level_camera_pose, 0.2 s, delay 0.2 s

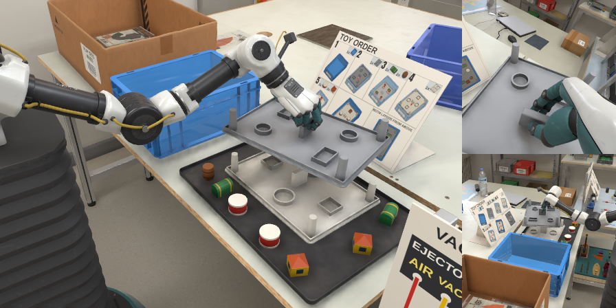R 185 546 904, 23 94 25, 74 0 -67, 9, tips 15 34 124, 24 58 126, 7 58 125, -10 41 57, -22 41 52. Base. Camera 746, 0 58 82, 100 1 0
R546636476523594525574500433009t500500500i500500500m500500500r500500500l500500500 B500500500

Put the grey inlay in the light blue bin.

R546628476514594531591500459000t502518494i498490497m499493497r499501499l500502499
